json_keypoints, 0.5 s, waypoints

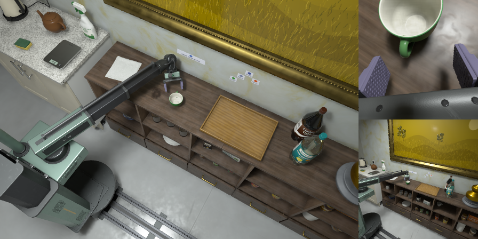R 760 -354 347, -56 -47 -68, -65 76 0, 94. Base. Camera -58 -882 1764, 40 24 -89, 51 -86 0
{"arm": {"points": [827.4, -298.0, 428.4, 797.1, -397.8, 346.4, 723.7, -311.2, 346.7]}, "base": [0.0, 0.0, 0.000]}

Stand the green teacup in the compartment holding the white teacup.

{"arm": {"points": [811.3, -305.8, 424.1, 790.1, -399.5, 333.8, 716.1, -318.7, 333.7]}, "base": [0.0, -0.2, 0.000]}
